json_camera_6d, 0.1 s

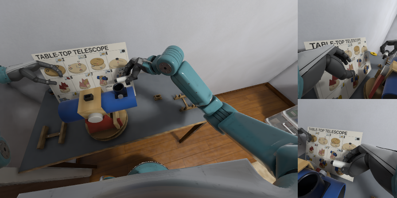R -97 -96 476, -63 55 54, -26 -81 52, 16, tips 15 31 124, 24 62 125, 7 63 125. L -408 -92 470, 80 39 46, -18 88 -44, 30, tips 15 -24 124, 24 -69 125, 6 -69 125. Base. Camera 549, 0 -56 -83
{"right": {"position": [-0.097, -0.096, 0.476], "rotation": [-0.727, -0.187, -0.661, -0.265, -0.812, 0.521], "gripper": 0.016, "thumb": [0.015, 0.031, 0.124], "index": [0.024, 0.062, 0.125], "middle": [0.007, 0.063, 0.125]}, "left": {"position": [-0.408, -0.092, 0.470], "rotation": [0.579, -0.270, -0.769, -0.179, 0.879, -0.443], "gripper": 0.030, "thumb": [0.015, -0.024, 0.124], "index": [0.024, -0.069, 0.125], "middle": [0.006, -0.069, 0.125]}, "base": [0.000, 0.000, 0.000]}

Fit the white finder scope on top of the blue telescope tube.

{"right": {"position": [-0.143, -0.098, 0.433], "rotation": [-0.732, -0.190, -0.654, -0.256, -0.813, 0.523], "gripper": 0.001, "thumb": [0.016, 0.043, 0.121], "index": [0.023, 0.056, 0.123], "middle": [0.006, 0.056, 0.122]}, "left": {"position": [-0.408, -0.092, 0.470], "rotation": [0.579, -0.270, -0.770, -0.178, 0.879, -0.442], "gripper": 0.031, "thumb": [0.015, -0.024, 0.124], "index": [0.024, -0.069, 0.125], "middle": [0.006, -0.069, 0.125]}, "base": [0.000, 0.000, 0.001]}
